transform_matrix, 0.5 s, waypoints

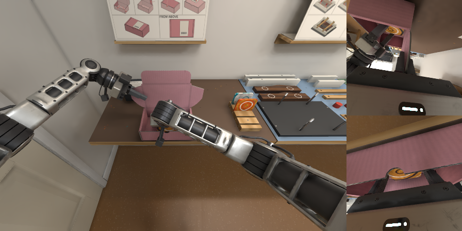R 491 28 25, 50 0 -86, -1 100 0, 89. L 555 124 133, 1 -82 -57, 100 1 1, 3. Base. Head 0 47. Camera 119 0 481, 68 0 -73, 0 -100 0
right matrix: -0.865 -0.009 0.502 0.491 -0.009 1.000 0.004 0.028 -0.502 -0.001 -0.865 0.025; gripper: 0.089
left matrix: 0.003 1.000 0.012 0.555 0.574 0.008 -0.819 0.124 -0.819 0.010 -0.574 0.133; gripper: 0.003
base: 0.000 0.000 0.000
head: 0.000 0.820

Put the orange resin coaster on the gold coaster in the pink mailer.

right matrix: -0.865 -0.010 0.501 0.491 -0.011 1.000 0.002 0.028 -0.501 -0.003 -0.865 0.027; gripper: 0.104
left matrix: 0.003 1.000 0.014 0.554 0.572 0.010 -0.820 0.125 -0.820 0.011 -0.572 0.133; gripper: 0.000
head: -0.002 0.819
